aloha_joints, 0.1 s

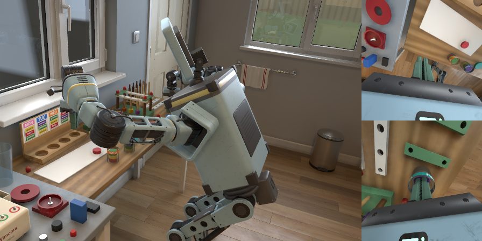R joints 135 72 -119 73 -81 77 -123, 502 -595 52, 0 0 -100, -85 -53 0, 3. L joints 145 63 -91 96 -77 108 -135, 494 390 273, 0 1 -100, 17 -99 -1, 3. Torso joints 339. Base. Camera -304 1337 832, 32 -86 -39, -92 -38 9
[2.532, 1.093, -1.597, 1.683, -1.347, 1.884, -2.353, 0.03, 2.365, 1.256, -2.071, 1.274, -1.419, 1.336, -2.143, 0.03, 0.339, 0.000, 0.000, 0.000]

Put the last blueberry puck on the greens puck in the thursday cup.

[2.533, 1.093, -1.596, 1.683, -1.347, 1.885, -2.353, 0.06, 2.372, 1.258, -2.066, 1.276, -1.423, 1.346, -2.142, 0.06, 0.339, 0.000, 0.000, 0.000]
